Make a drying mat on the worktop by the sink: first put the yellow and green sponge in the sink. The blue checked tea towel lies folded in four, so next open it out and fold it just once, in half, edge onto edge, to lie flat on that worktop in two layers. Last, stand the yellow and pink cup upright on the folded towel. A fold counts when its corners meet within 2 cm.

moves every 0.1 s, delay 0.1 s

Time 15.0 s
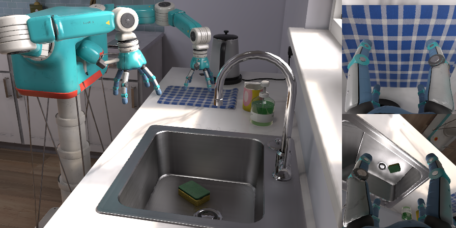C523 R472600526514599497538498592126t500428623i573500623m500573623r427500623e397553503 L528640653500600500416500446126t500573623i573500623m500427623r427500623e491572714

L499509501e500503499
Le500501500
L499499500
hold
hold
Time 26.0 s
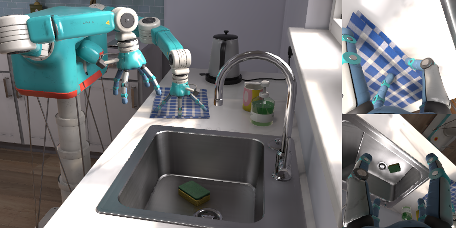C523 R472600526514599497538498592126t500428623i573500623m500573623r427500623e397553503 L506648602501600500496500400035t500524623i596500609m500476623r407500611e475580666

Lt500495500
Lt500495500m500504500
Lt500495500m500504500
Lt500495500m500504500
Lt500495500m500505500
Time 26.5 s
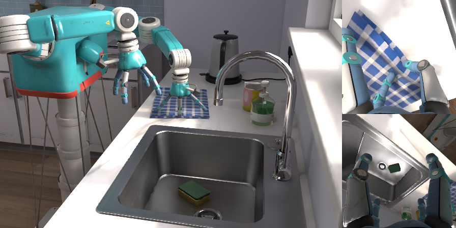C523 R472600526514599497538498592126t500428623i573500623m500573623r427500623e397553503 L506648602500600500496500400024t500517623i596500609m500480623r407500611e475580666

Lt500495500m500505500
Lt500495500m500505500
L499499500t500495500m500506500
Lt500495500m500506500
Lt500495500m500506500
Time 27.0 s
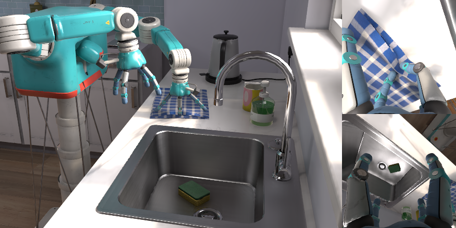C523 R472600526514599497538498592126t500428623i573500623m500573623r427500623e397553503 L506648602500600500496500400012t500510623i596500609m500485624r407500611e475580666

Lt500495499m500507499
Lt500494499m500507499
L500499500t500494500m500507499
Lm500505499
Lm500503499
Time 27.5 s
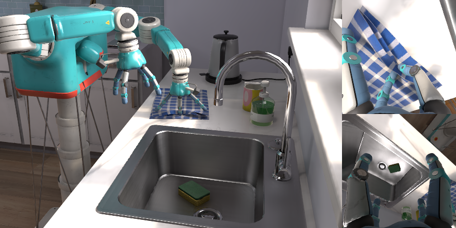C523 R472600526514599497538498592126t500428623i573500623m500573623r427500623e397553503 L506648602500600500496500400003t500506625i596500609m500489625r407500611e475580666

Lt500493496i499500501m500510495r498500498
Lt500491494i495500504m500514493r501500500
L499499500r503500502
Lt500491495i495500504r503500502
Li495500504r502500501
Li495500504
